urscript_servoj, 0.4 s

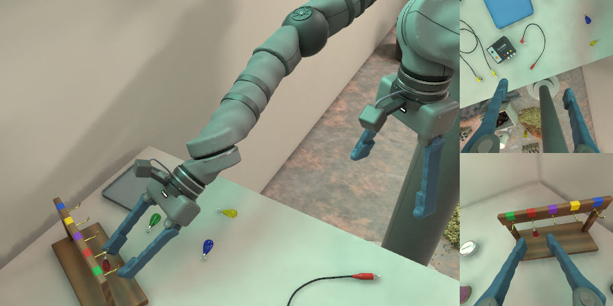R joints 72 -10 -94 26 -150 34 47, 850 62 868, 80 17 -58, 21 -98 0, 46. L joints 93 52 -81 120 -125 122 -151, 440 219 1038, 0 0 -100, 6 -100 0, 124. Camera 853 560 1507, -30 -70 -65, -92 40 -1
servoj([1.2641, -0.1673, -1.6396, 0.4554, -2.6237, 0.5974, 0.8131]) # right
rq_move(161) # right
servoj([1.6229, 0.9123, -1.4189, 2.0860, -2.1821, 2.1335, -2.6297]) # left
rq_move(0) # left

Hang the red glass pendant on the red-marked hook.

servoj([1.4105, 0.0796, -1.8306, 1.0469, -2.8052, 0.8710, 1.1319]) # right
